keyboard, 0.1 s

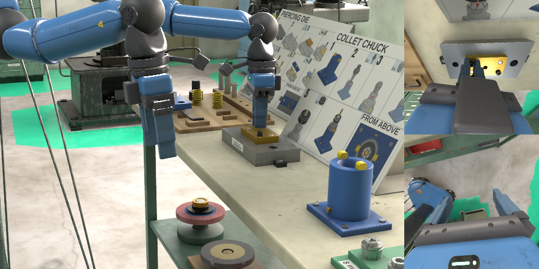R -73 349 1098, 11 99 -6, 30 -9 -95, 94. L 138 438 1560, 0 100 0, 12 0 -99, 12. Base. Camera 489, 0 29 96, 100 0 0

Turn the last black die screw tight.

L> e12 x12
